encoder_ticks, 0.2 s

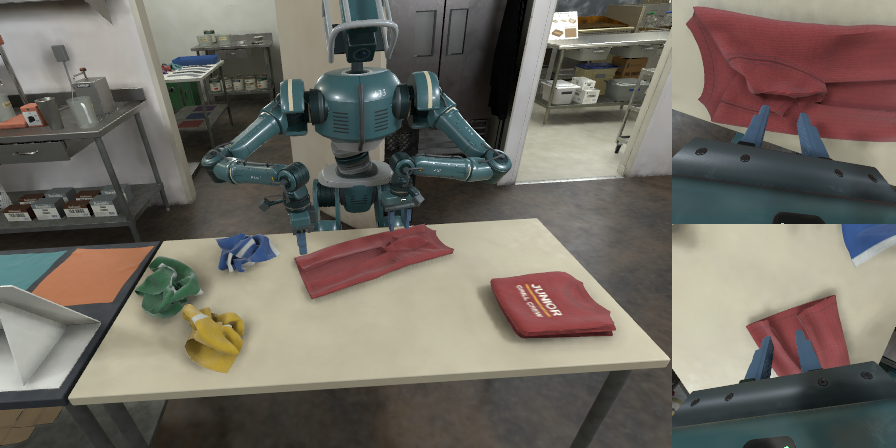R joints 64 44 -67 103 72 -98 -46, 459 -201 924, 1 0 -100, -99 -17 -1, 31. L joints 53 35 -74 125 61 -101 95, 316 97 875, 0 0 -100, 19 -98 0, 40. Torso joints 416. Base. Camera 1312 -120 1524, -85 2 -53, 5 100 -5
2778,2548,1285,3217,2873,938,1524,31,2648,2442,1204,3474,2743,896,3126,40,416,0,0,2048

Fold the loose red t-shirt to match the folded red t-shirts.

2778,2548,1286,3217,2873,937,1524,31,2619,2451,1188,3478,2709,913,3147,42,416,0,0,2048
